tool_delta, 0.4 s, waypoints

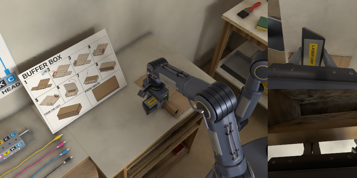R 331 1073 798, -66 0 75, -75 0 -66, 2. L 104 1017 697, 0 100 0, -66 0 75, 56. Base. Camera 1096, 1 80 60, 100 -2 0

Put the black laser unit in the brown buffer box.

R500500500500500500498 L352460503500500500494 B500500500
